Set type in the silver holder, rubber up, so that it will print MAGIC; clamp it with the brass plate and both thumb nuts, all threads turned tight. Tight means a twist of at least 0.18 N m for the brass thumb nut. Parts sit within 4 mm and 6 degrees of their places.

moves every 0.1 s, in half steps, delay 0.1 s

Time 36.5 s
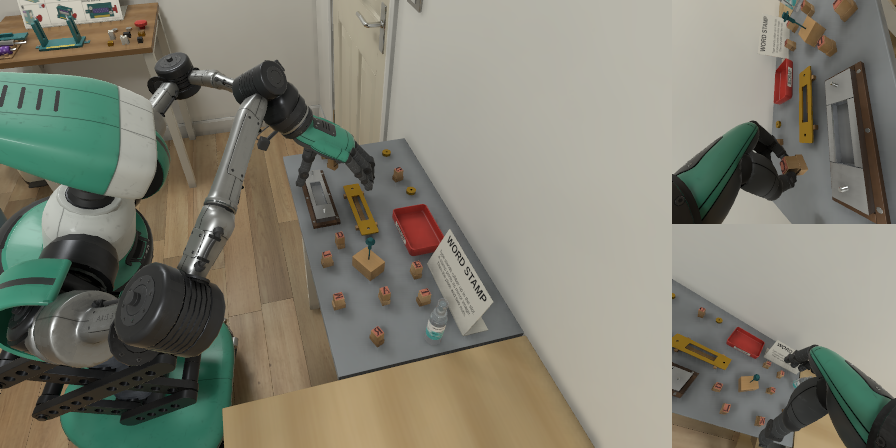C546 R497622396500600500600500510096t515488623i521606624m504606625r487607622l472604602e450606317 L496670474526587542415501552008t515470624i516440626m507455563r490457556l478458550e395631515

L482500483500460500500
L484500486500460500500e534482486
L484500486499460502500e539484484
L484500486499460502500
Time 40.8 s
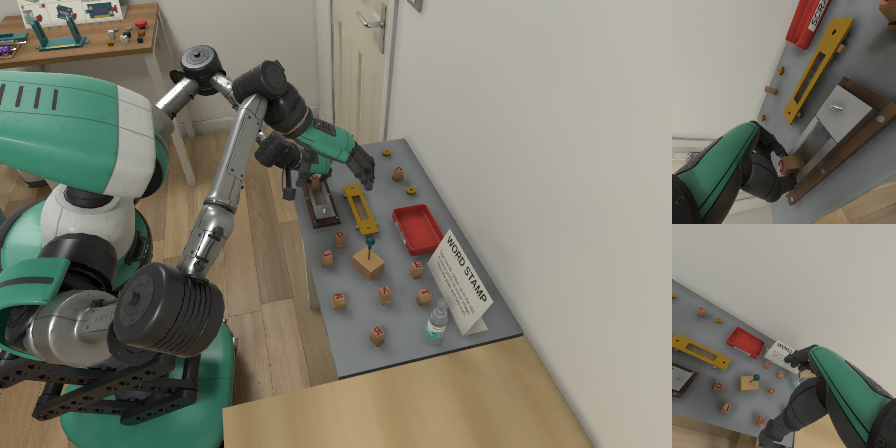C546 R497622396500600500600500510096t515488623i521606624m504606625r487607622l472604602e450606317 L484682468489587548403502475014t514474624i515435626m507456563r490458556l478458551e415624505

Lt502508500i500492499m499501508r500502507l501502506
Lt501501500i500498500m499501507r500501504l500501503
L500486500t500497500i500501501m500500506e497502503
L500464500m500500502r500500502l500500502e495498502
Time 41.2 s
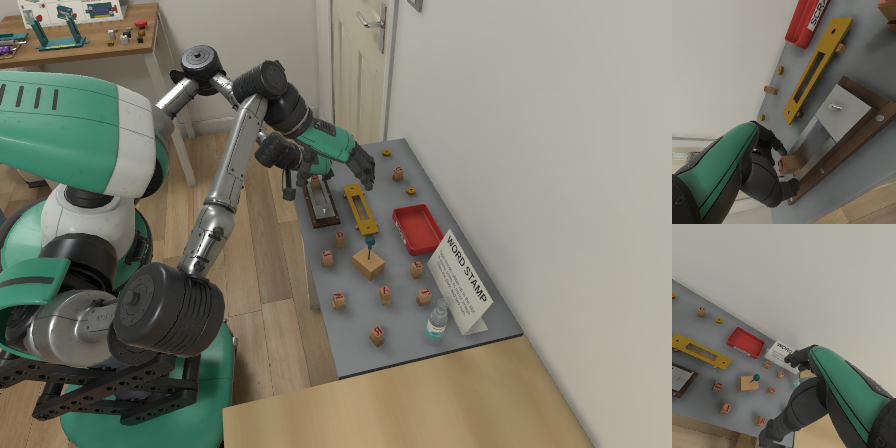C546 R497622396500600500600500510096t515488623i521606624m504606625r487607622l472604602e450606317 L484681468489587548403501475021t516479624i515429625m506457572r490459562l478460556e415624505

L503452516494500498500t500495500i500502500m500499502r500501504l501501503
L507450542482500496500t499500500i499500500r500501503
L510464571472502495500t500501500i500499500r500500502l501500502
L514480589467504493500i500499500r500500501
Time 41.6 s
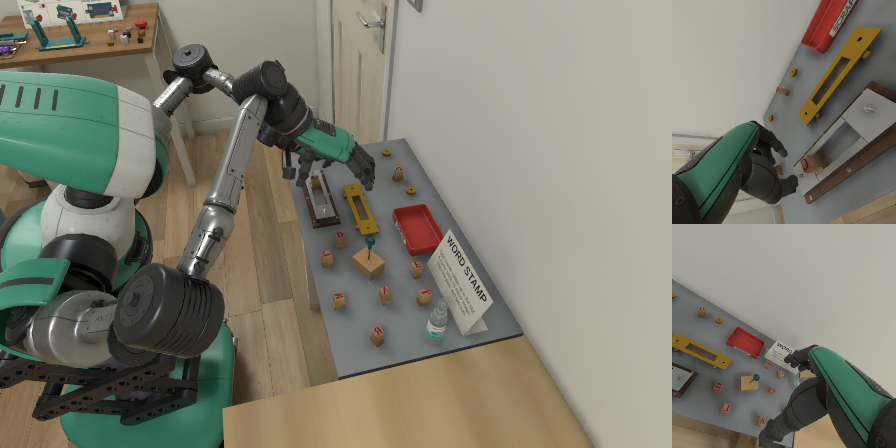C546 R497622396500600500600500510096t515488623i521606624m504606625r487607622l472604602e450606317 L486672475491592537403501476019t515477624i515429625m506456574r490460565l479461559e404626511

L516494596465504492500
L515496598463504491500
L515498592467504493500
L513502580470502494500
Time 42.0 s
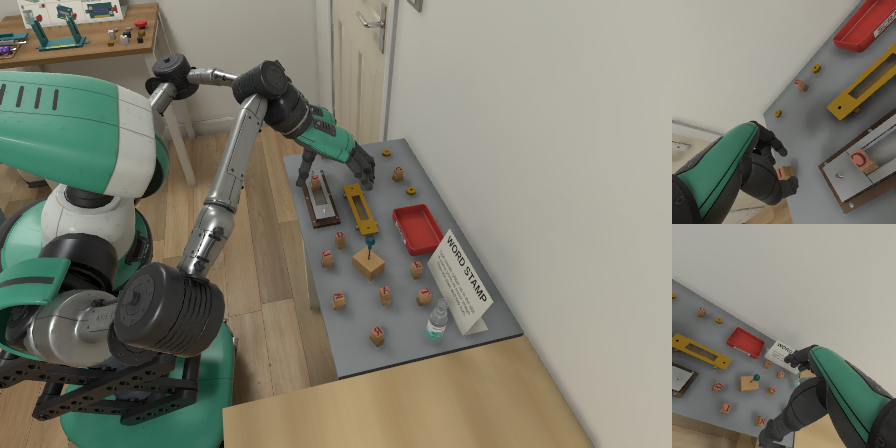C546 R497622396500600500600500510096t515488623i521606624m504606625r487607622l472604602e450606317 L489672495497599512402500479020t515477624i515429625m506456574r490460566l479461559e389634517

L510508558477502494500
L507512536487500495500
L503514516494500498500
L501512504
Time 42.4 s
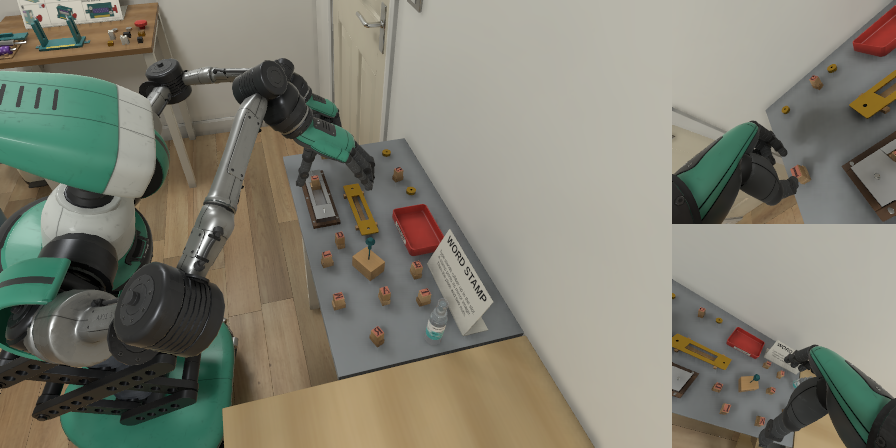C546 R497622396500600500600500510096t515488623i521606624m504606625r487607622l472604602e450606317 L491674504500600500402500479020t515477624i515429625m506456574r490460566l479461559e385637517

L498508499
L499504497500500500500
hold
L500502500
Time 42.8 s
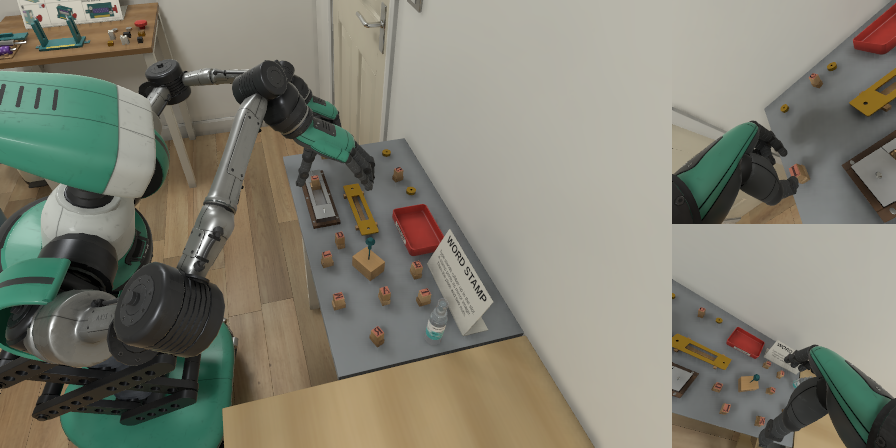C546 R497622396500600500600500510096t515488623i521606624m504606625r487607622l472604602e450606317 L491676504500600500402500479020t515477624i515429625m506456574r490460566l479461559e385637517

L500500500
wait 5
L498498499
hold
hold
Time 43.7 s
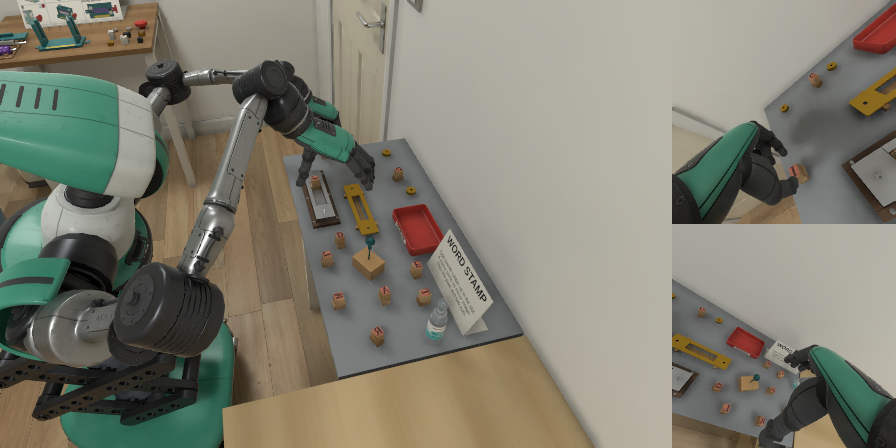C546 R497622396500600500600500510096t515488623i521606624m504606625r487607622l472604602e450606317 L491676503500600500402500479020t515477624i515429625m506456574r490460566l479461559e385637517

hold
L495512502
L492524504
L492528504
L497524501
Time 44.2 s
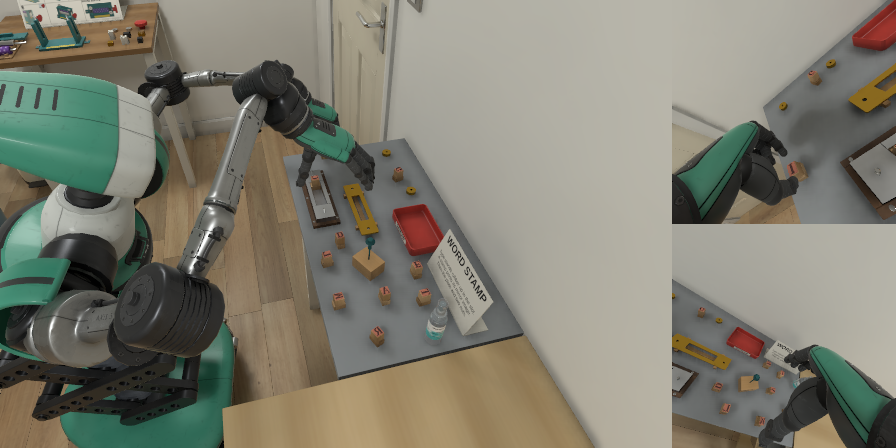C546 R497622396500600500600500510096t515488623i521606624m504606625r487607622l472604602e450606317 L490679504500600500402500479020t515477624i515429625m506456574r490460566l479461559e383639518

L501520498
L501514498
L498508499
hold
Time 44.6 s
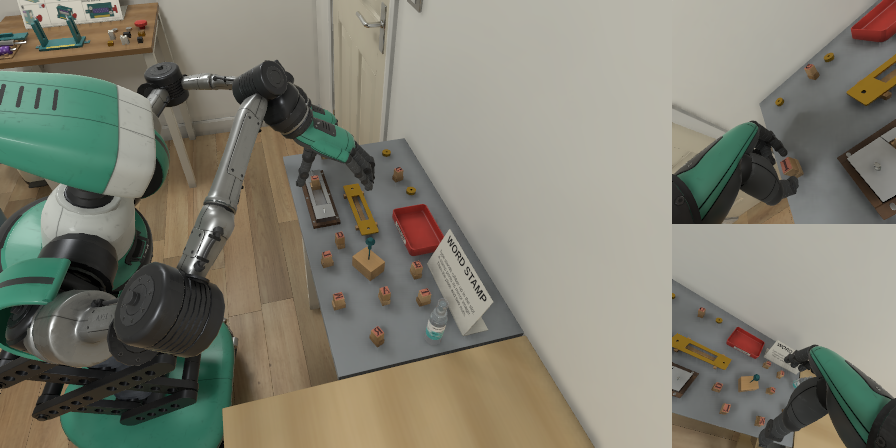C546 R498622396500600500600500510096t515488623i521606624m504606625r487607622l472604602e450606317 L490683504500600500402500479020t515477624i515429625m506456574r490460566l479461559e383639518

hold
L500498500t500498500i500503500
Lt500495500i500505500
hold
Lt500496500i500505500
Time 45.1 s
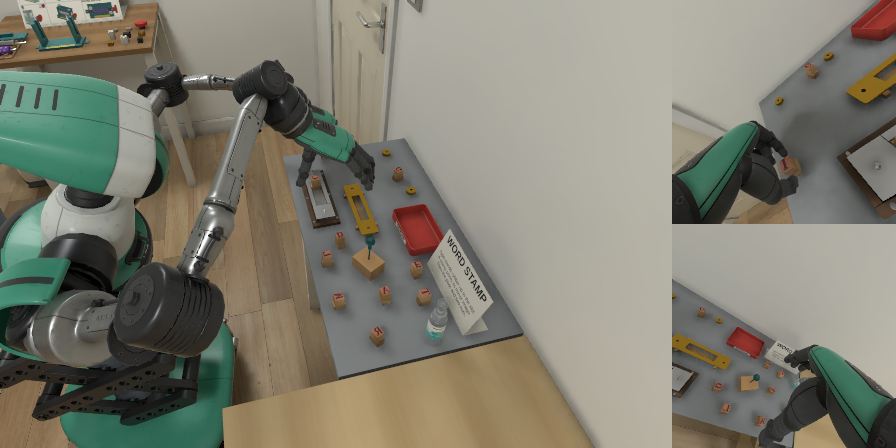C546 R497622396500600500600500510096t515488623i521606624m504606625r487607622l472604602e450606317 L490683504500600500402500479016t515474624i515432625m506456574r490460566l479461559e383639518

Lt500496500i500505500
Li500505500
Lt499496500i500505500
Li500506500
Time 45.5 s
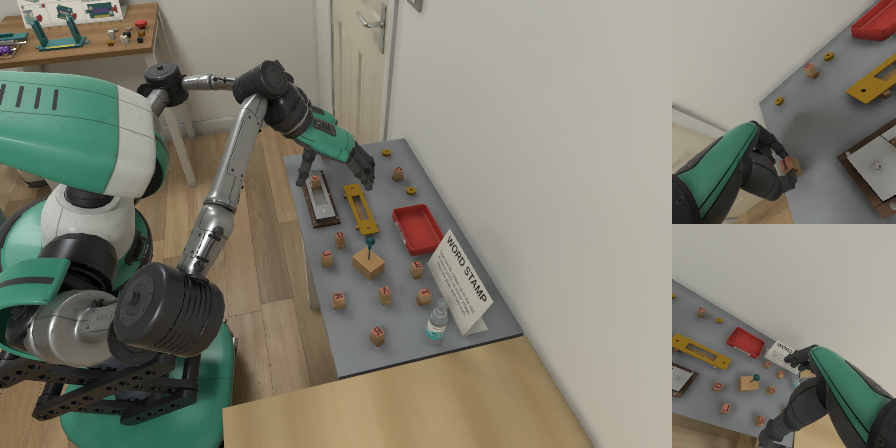C546 R497622396500600500600500510096t515488623i521606624m504606625r487607622l472604602e450606317 L490683504500600500402500479009t515470624i515437626m506456574r490460566l479461559e383639518

Lt500498499i500504499
Lt501493498i501508497m500500498r500500498l500500499
Lt502487496i502512495m500500497r500500497l500500497
Lt502485496i502513496
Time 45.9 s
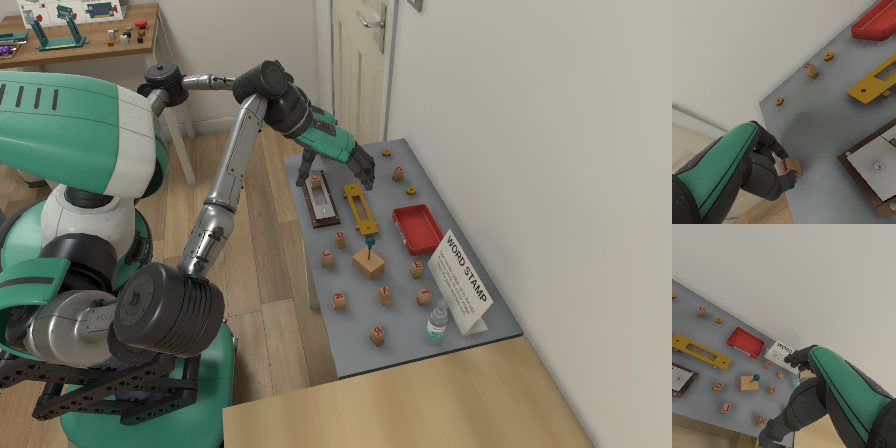C546 R497622396500600500600500510096t515488623i521606624m504606625r487607622l472604602e450606317 L490683504500600500402500479008t515470624i515439625m506456573r490460565l479461559e383639518

L500496500t502485496m500500497r500500497l501500497
L500476500m500500497r500500497l501499498
L499454496i502513495m500500497l501499498
L496438480m500500497r500500497l500500498
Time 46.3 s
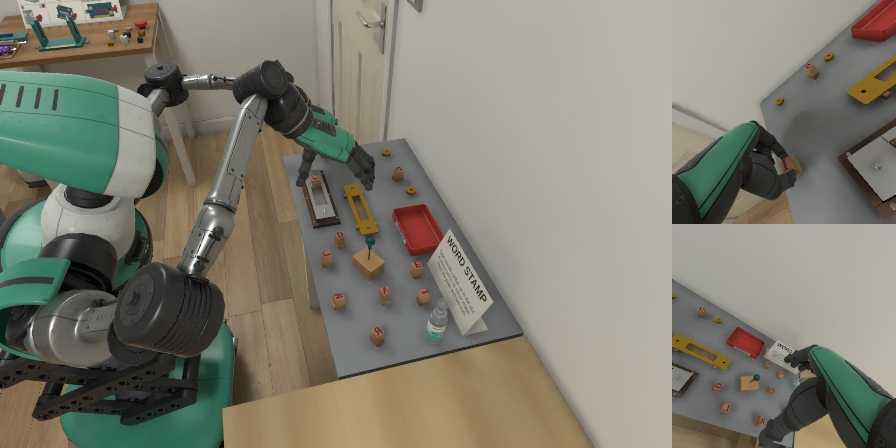C546 R498622396500600500600500510096t515488623i521606624m504606625r487607622l472604602e450606317 L490680504500600500402500479007t515469624i515439626m506456569r490460561l479460555e383638518

L495434460
L492450432500498500500m500500497r500499497l500500498e519486500
L489472408e527486496
L489490397499498502500m500500497r500499498l500499498e532482494
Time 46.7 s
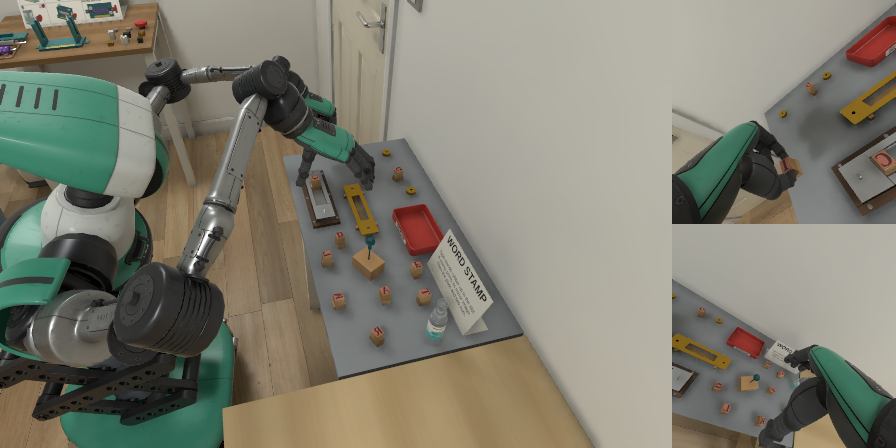C546 R497622396500600500600500510096t515488623i521606624m504606625r487607622l472604602e450606317 L488669493500600500402500478007t515469624i516439625m506456566r490460558l479460553e387635517

L489496397500498500500e537478491
L488500399500498500500
L490504406500498500500i502513496m500499498r499499499l500499499
L492514425
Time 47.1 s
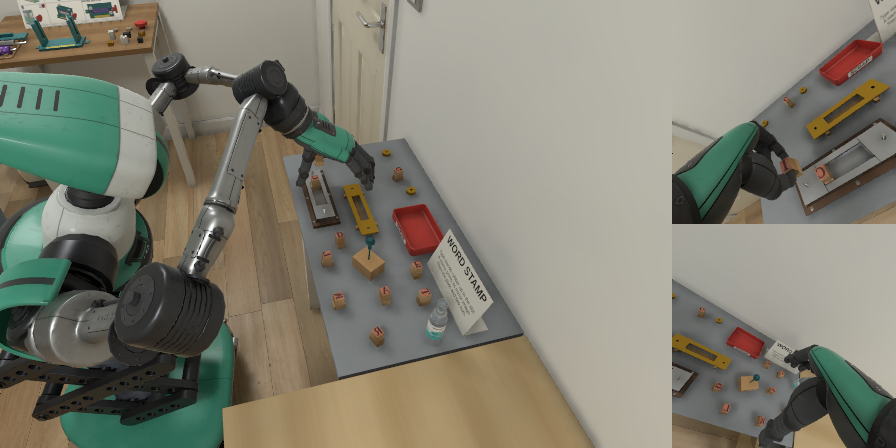C546 R497622396500600500600500510096t515488623i521606624m504606625r487607622l472604602e450606317 L486668471500600500403501477007t515469624i516439625m506456564r490459557l478459552e395630515

L495522446
L497524472r500498499
L497522490
L498516499
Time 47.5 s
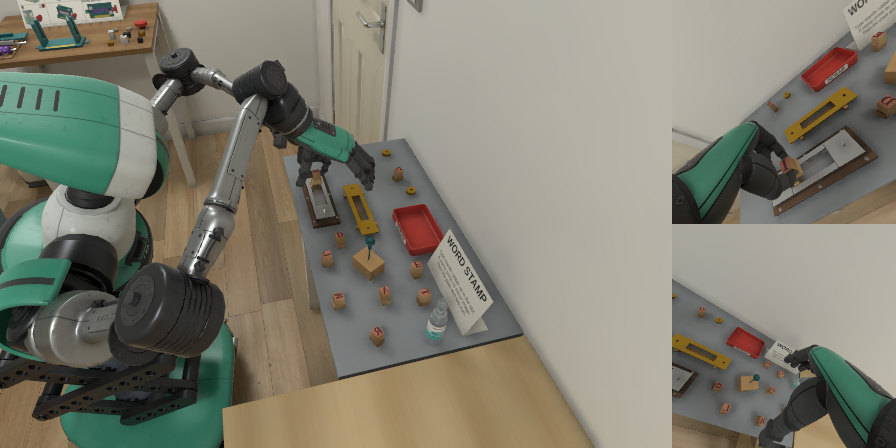C546 R498622396500600500600500510096t515488623i521606624m504606625r487607622l472604602e450606317 L486672461500600500403500477007t515469624i515439625m506455562r490457556l478458551e399629514

L499510502
L500506500
L500504500
L500502500500498500500
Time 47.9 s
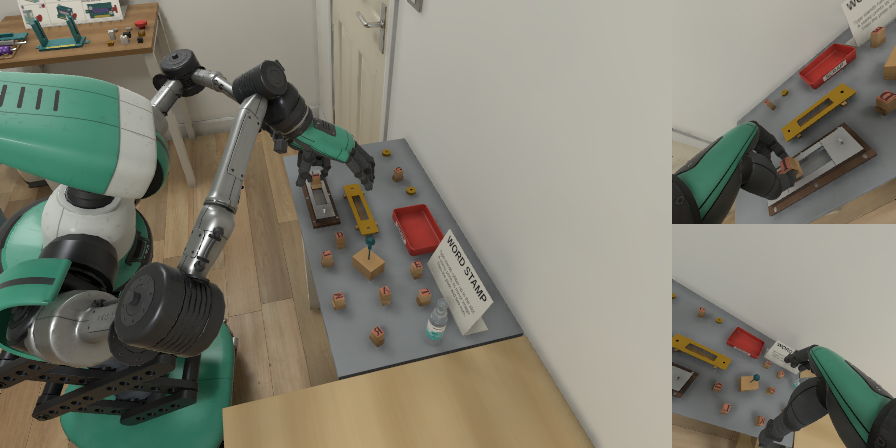C546 R497622396500600500600500510096t515488623i521606624m504606625r487607622l472604602e450606317 L486675461500600500403500477007t515469624i515439625m506455562r490457556l478458551e399629514

hold
L500500500500500500500
hold
hold
L497500501
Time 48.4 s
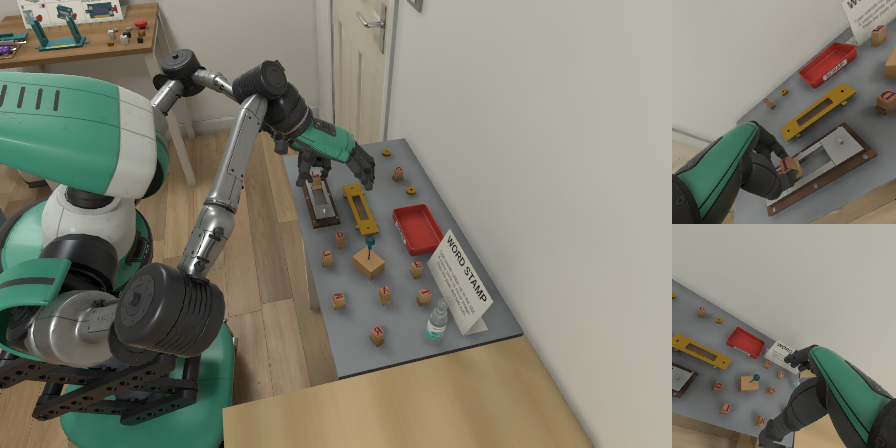C546 R497622396500600500600500510096t515488623i521606624m504606625r487607622l472604602e450606317 L486675461500600500403500476007t515469624i515439625m506455562r490457556l478458551e399629514

L499504504
L500506506
L499506508500498500500
L498506506
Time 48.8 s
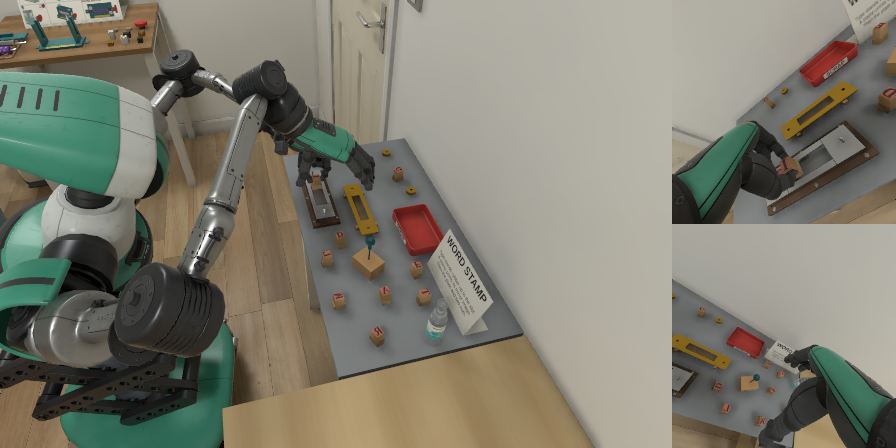C546 R497622396500600500600500510096t515488623i521606624m504606625r487607622l472604602e450606317 L486676462500600500403500476007t515469624i515439625m506455562r490457556l478458551e398630514

L497508501
L498510499
L500510500
L500510500
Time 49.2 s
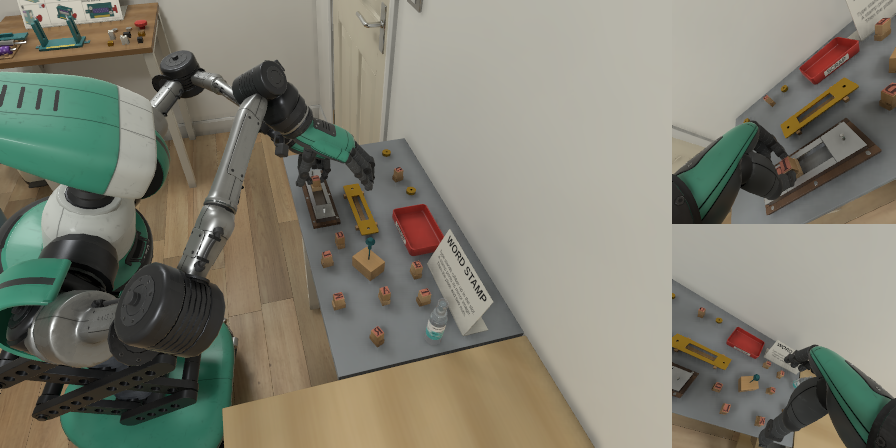C546 R497622396500600500600500510096t515488623i521606624m504606625r487607622l472604602e450606317 L485678463500600500403500475007t515469624i515439625m506455562r490457556l478458551e398630514

L500510500
L500510500
L500510500
L498508499
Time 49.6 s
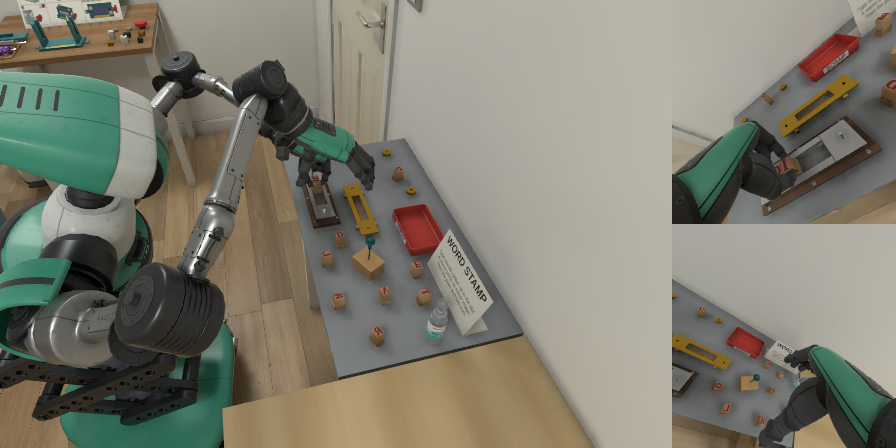C546 R497622396500600500600500510096t515488623i521606624m504606625r487607622l472604602e450606317 L485681463500600500403500475007t515469624i515439625m506455562r490457556l478458551e398631514

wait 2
L500502500t501487496i502513496
Lt501494498i501506498
Lt500501500i500499500
hold
Lt500502500i500499500
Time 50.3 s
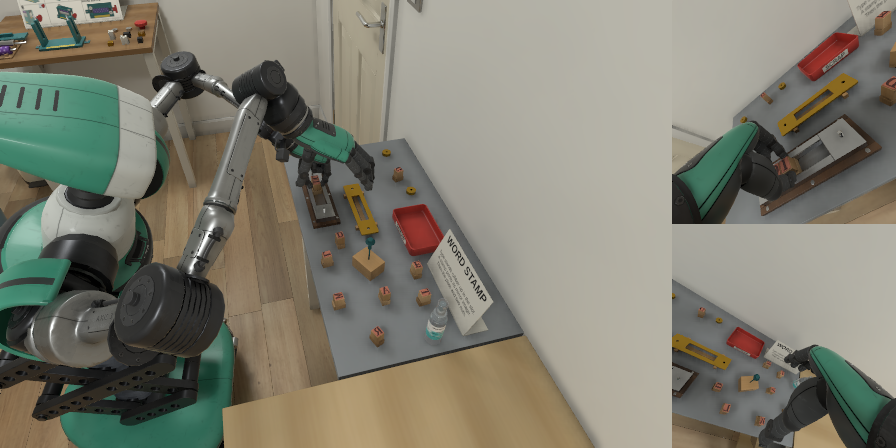C546 R497622396500600500600500510096t515488623i521606624m504606625r487607622l472604602e450606317 L485681463500600500403500475010t515470624i515437626m506455562r490457556l478458551e398631514

Lt500502500i500498500
Lt500503500i500497500
Lt500505500i500494500m500500502r500501502l500501501
Lt500504500m500503505r500502506l501502505
Lt500502500m500501506r500502504l500501504
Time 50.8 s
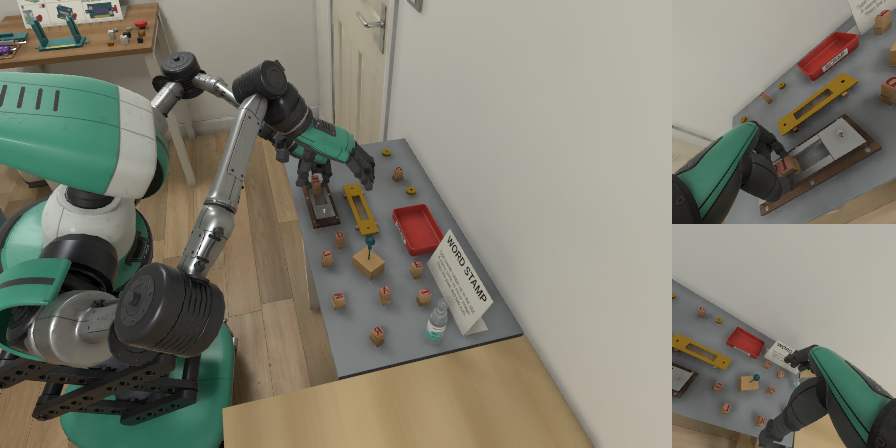C546 R497622396500600500600500510096t515488623i521606624m504606625r487607622l472604602e450606317 L485681463500600500403500475016t515474624i515433626m506455563r490457557l478459551e398631514

L500498500m500502508r500501507l500501503
L500484500m500500506r500501505l501502503
L500460500m500500505r500501505l501502503
L498436499r500500502e501490498
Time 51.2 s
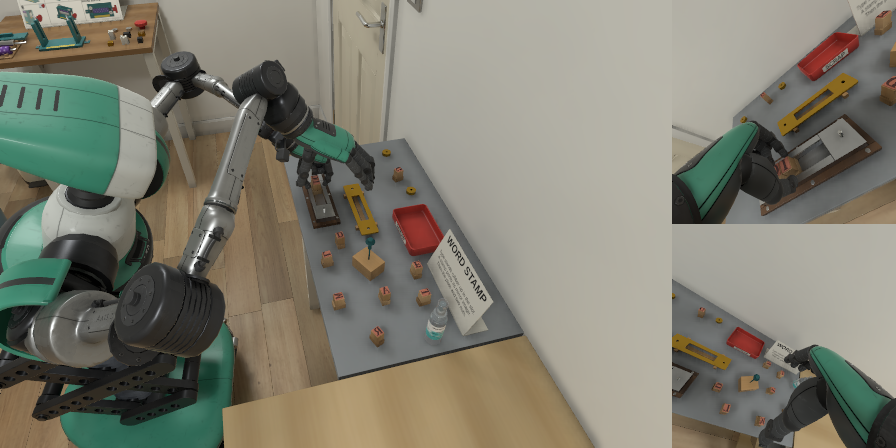C546 R498622396500600500600500510096t515488623i521606624m504606625r487607622l472604602e450606317 L486679463500600500403500475017t515476624i515430626m507457572r490460564l479461557e398630514

L498422499r500500501l500500501
L498422499l500499501
L500428500
L498450499l500499501
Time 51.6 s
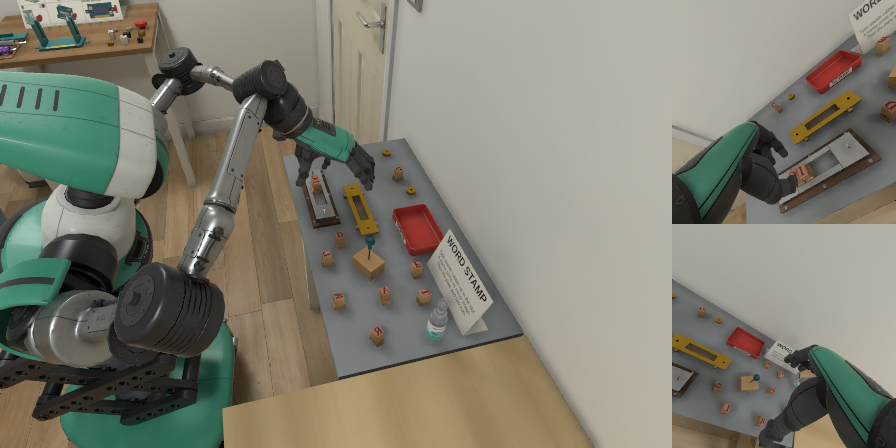C546 R497622396500600500600500510096t515488623i521606624m504606625r487607622l472604602e450606317 L485663463500600500403500475017t515475624i515430626m507457574r490460566l478462558e398626513

hold
hold
hold
hold
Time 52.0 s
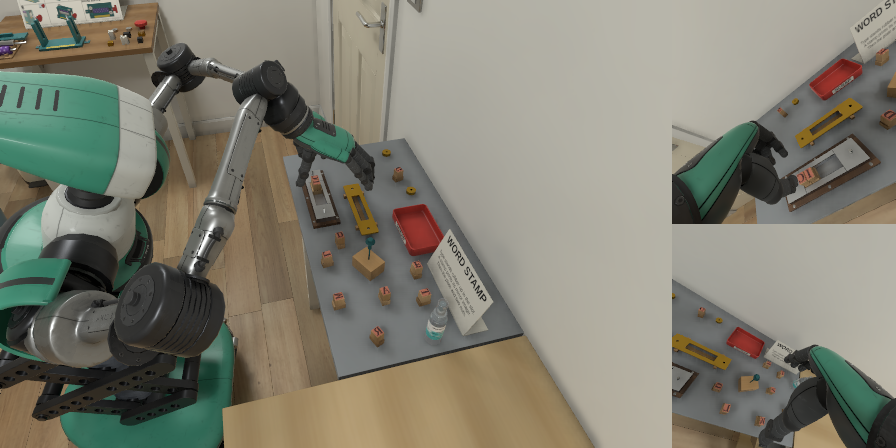C546 R497622396500600500600500510096t515488623i521606624m504606625r487607622l472604602e450606317 L485659463500600500403500475017t515475624i515430626m507457574r490460566l478461559e398625513

L500498500
hold
L499498502
L501496509501498498500
L500494519501494498500
L500492530501492498500
L500488538501490498500
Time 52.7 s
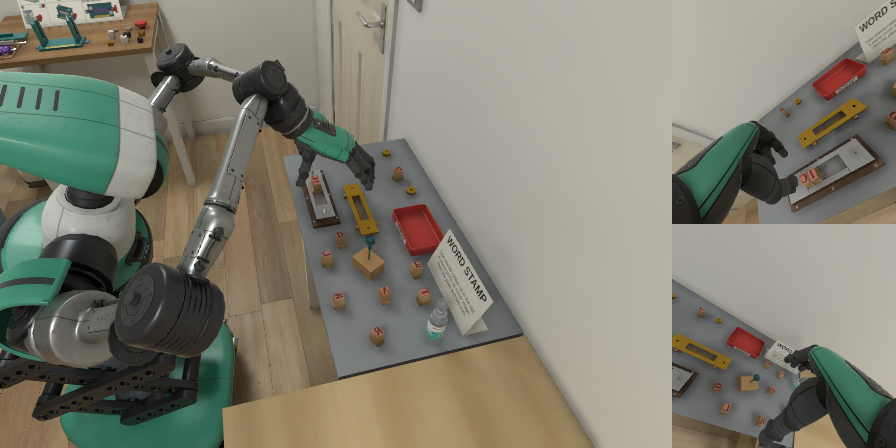C546 R497622396500600500600500510096t515488623i521606624m504606625r487607622l472604602e450606317 L485658465501600500404501473017t515475624i515430626m507457574r490460566l478461559e397626513

L500486544499488496500e477500505
L499486552499486496500e470498507
L496484560499484496500e470504507
L494484568498482495500e468506506
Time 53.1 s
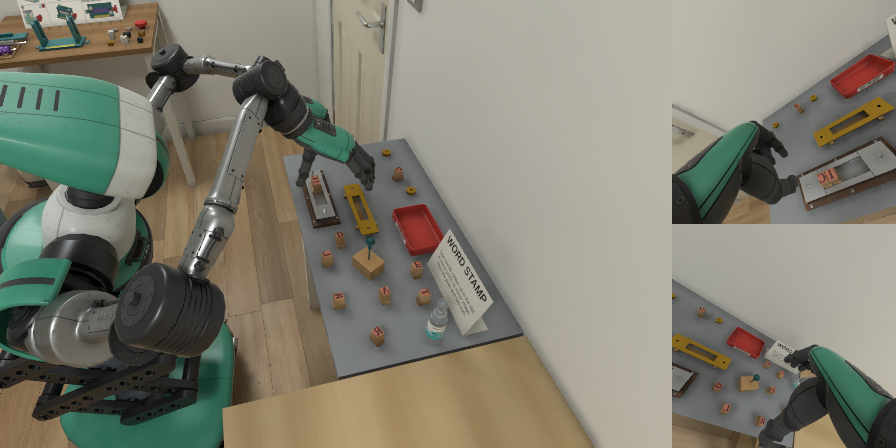C546 R497622396500600500600500510096t515488623i521606624m504606625r487607622l472604602e450606317 L486655476504600500407503464017t515475624i515430626m507457574r490460566l478461559e391626515

L492484571498480495500e466510507
L489484575496480494500e468516506
L487490576493480496500e466522507
L487494576491480495500e468526506
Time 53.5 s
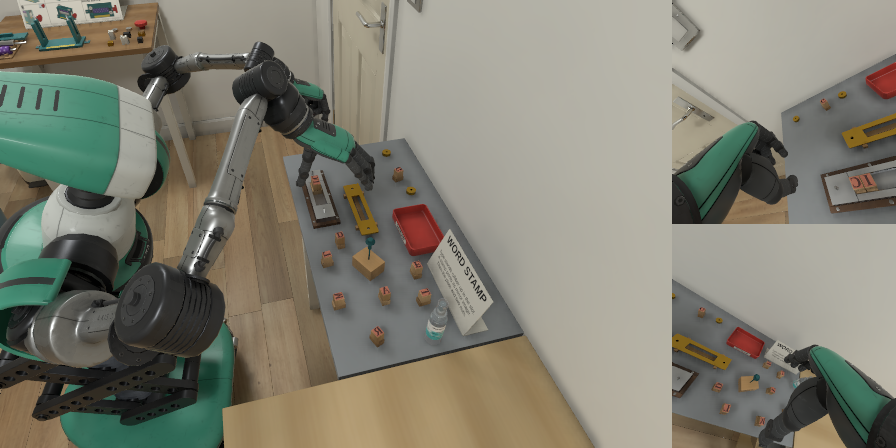C546 R497622396500600500600500510096t515488623i521606624m504606625r487607622l472604602e450606317 L484652491508600497413505451017t515475624i515430626m507457574r490460566l478461559e384630517

L486498571489480496500e473530505
L486504567487480495500e478538503
L487510561485482495500e482542504
L493516552485486495500e485542501
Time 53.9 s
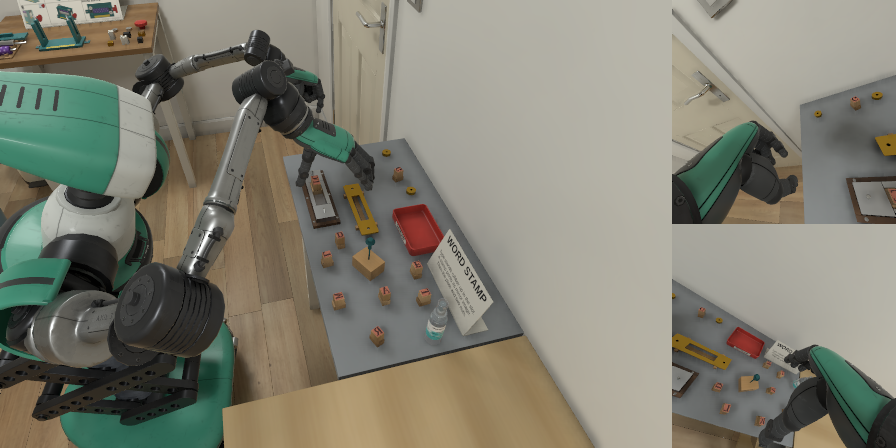C546 R497622396500600500600500510096t515488623i521606624m504606625r487607622l472604602e450606317 L481653506512599489422503438017t515475624i515430626m507457574r490460566l478461559e378638518

L498520544484488497500e491538501
Re502504501 L504522531482490496500e506550500
L512524519482494496500e518556498
L523522506485498495500e529556495
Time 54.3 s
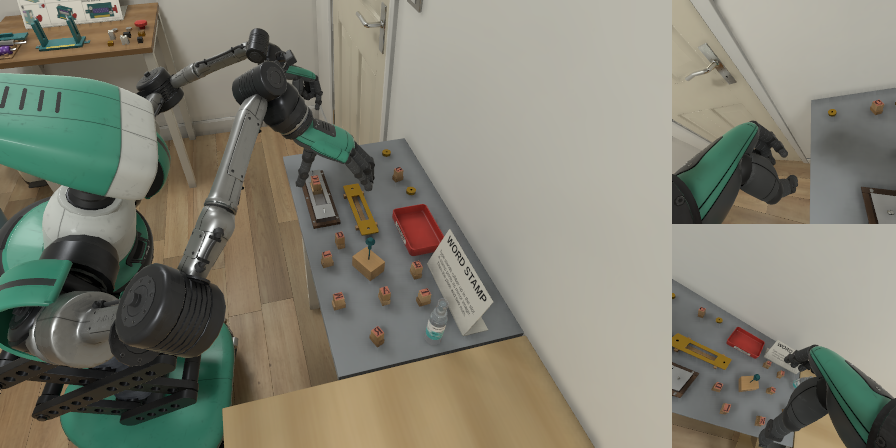C546 R498622396500600500600500510096t515488623i521606624m504606625r487607622l472604602e451606317 L481657514516596479427497432017t515475624i515430626m507457574r490460566l478461559e378647518

L530526493486502497500e538550494
L535520484490504499500e541540493
L543510474492504497500e543532492
L546502465495506496500
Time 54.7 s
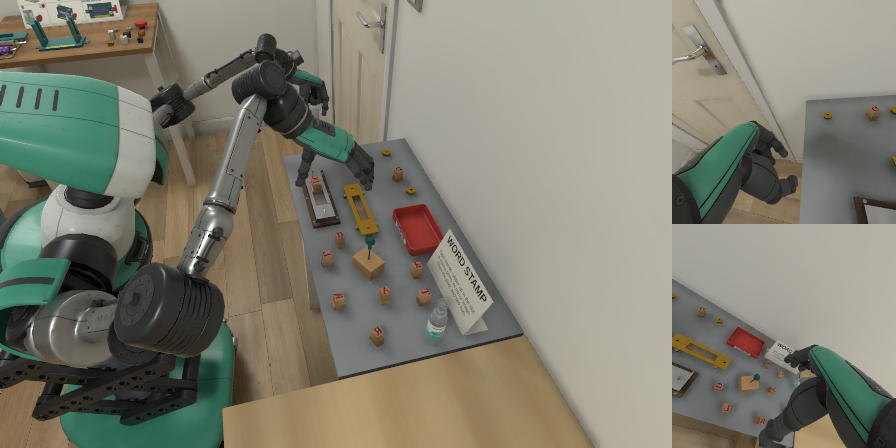C546 R498622396500600500600500510096t515488623i521606624m504606625r487607622l472604602e450606317 L488662512517594469425492434017t515475624i515430626m507457574r490460566l478461559e387656516

L547500457497510497500
L546506446501514503500e558512484
L547516438508516509500e561502483
L545516431514518509500e564498480
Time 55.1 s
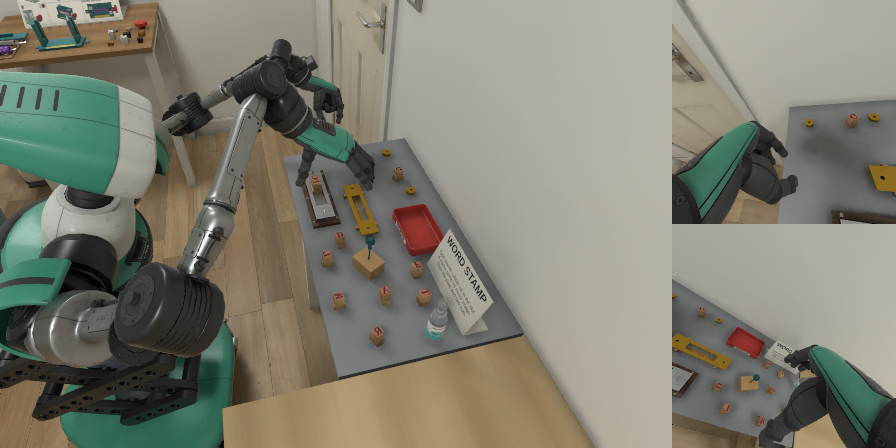C546 R497622396500600500600500510096t515488623i521606624m504606625r487607622l472604602e450606317 L498663501513594467420491441017t515475624i515430626m507457574r490460566l478461559e400659513

L541512429516518510500e563494477
L538502433518518508500e558486478
L532494437519516506500e555480476
L529490440521516505500e550478477
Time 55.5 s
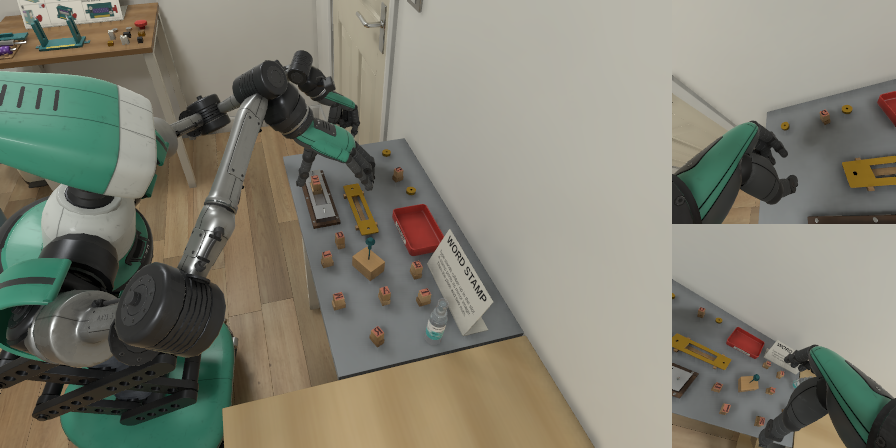C546 R498622396500600500600500510096t515488623i521606624m504606625r487607622l472604602e450606317 L506665486503598479413492451017t515475624i515430626m507457574r490460566l478461559e413656508

L524486447521514505500e546474478
L520486454520512503500e539474479
L518482460520510503500e532474481
L514482467518508502500e529474483
